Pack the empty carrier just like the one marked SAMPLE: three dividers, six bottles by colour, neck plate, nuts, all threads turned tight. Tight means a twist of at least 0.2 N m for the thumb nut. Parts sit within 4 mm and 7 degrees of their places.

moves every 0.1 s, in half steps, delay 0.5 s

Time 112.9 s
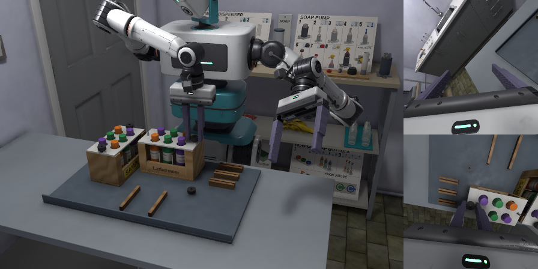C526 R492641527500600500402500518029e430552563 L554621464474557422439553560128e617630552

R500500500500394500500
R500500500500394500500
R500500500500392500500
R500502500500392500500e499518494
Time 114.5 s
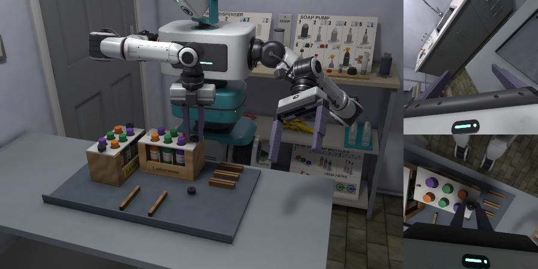C526 R492641527499600500600501498029e423573556 L554621464474557422439553560128e617630552

R500500500500496500500
R500500500500504500500
R500500500500508500500
R500500500500516500500
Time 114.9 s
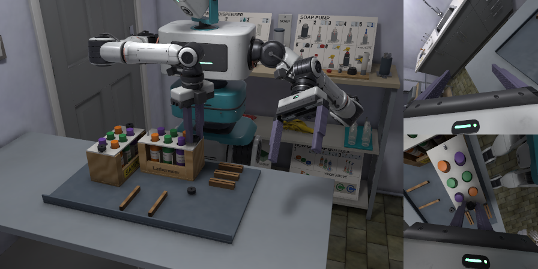C526 R492640527500600500574500568029e423576556 L554621464474557422439553560128e617630552

R500500500500550500500
R500500500500586500500e502482503
R500500500500604500500
R500500500500608500500
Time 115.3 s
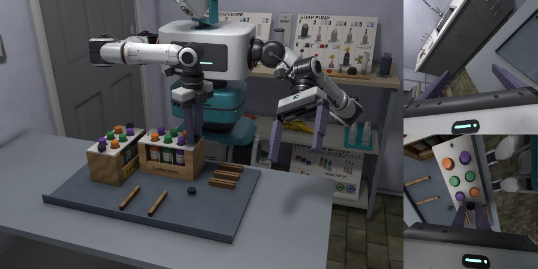C526 R492640527500600500571500570024e423577555 L554621464474557422439553560128e617630552

R500500500500606500500
R500500500500606500500
R500500500500608500500
R499500498500608500500e503478505
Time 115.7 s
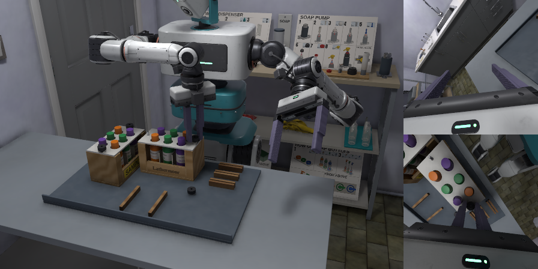C526 R492640527500600500595500530024e423575556 L554621464474557422439553560128e617630552

R497500499500608500500
R497500499501608502500
R498500501501606502500
R498500501500606500500e507474507
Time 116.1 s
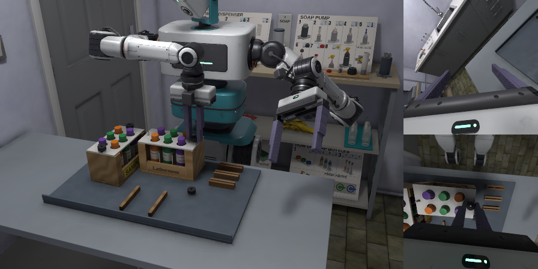C526 R492641527500600500587500451024e423572557 L554621464474557422439553560128e617630552

R498500501500608500500
R498500501501608502500
R498500501501608502500
R498500501500606500500
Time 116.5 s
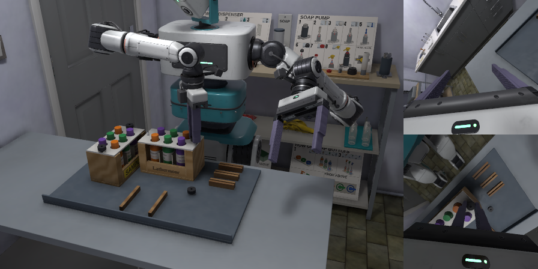C526 R492641526500600500532500405024e424567558 L554621464474557422439553560128e618630552

R498500501500606500500 L500500500
R498500501501608502500e515468512
R499500503500608500500
R499500503500608500500
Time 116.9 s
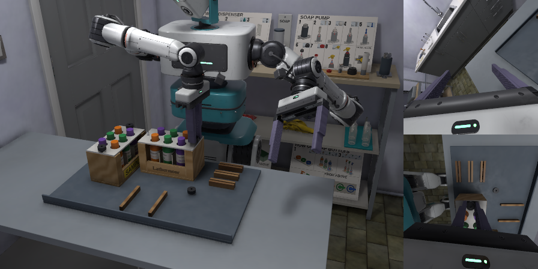C526 R492641526500600500444500417024e426562559 L554621464474557422439553560128e617630552

R499500503500606500500
R499500503500606500500
R499500503500608500500
R499500503500608500500
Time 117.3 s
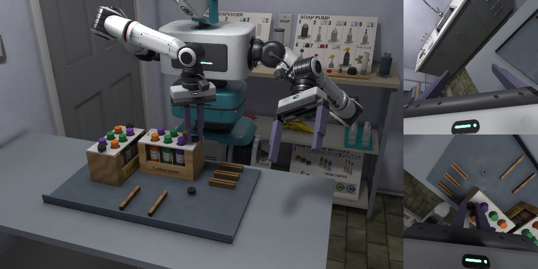C526 R492641526500600500401500485024e428556561 L554621464474557422439553560128e617630552

R501500502500606500500e529468517
R501500502500598500510
R501500502500562500505
hold
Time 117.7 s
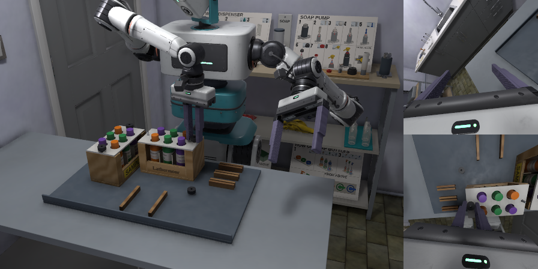C526 R492641526500600500422500563024e431550564 L554621464474557422439553560128e617630552

R500500500
hold
hold
R500500500500456500500
